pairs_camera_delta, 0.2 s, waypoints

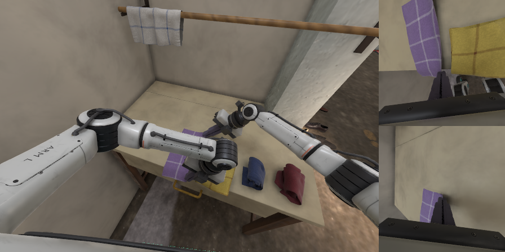R 82 41 702, -57 35 74, 74 62 28, 2. L -3 201 560, -35 51 79, 86 50 7, 2. Base. Head 6 49. Camera 1358, 0 -66 -75

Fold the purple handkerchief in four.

R: position x=+1 y=-1 z=-1 grip=+15 | L: position x=+0 y=-1 z=-1 grip=+15 | base forward=+0 left=+0 turn_left=+0.0
